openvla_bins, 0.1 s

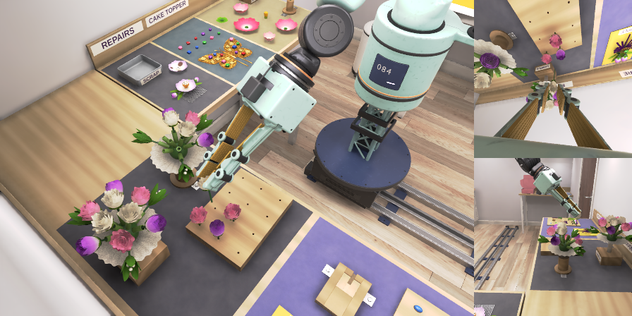R -51 34 685, -60 75 26, 44 59 -68, 23. Camera 778, -1 -64 -77

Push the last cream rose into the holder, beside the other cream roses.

116 114 129 130 125 117 25
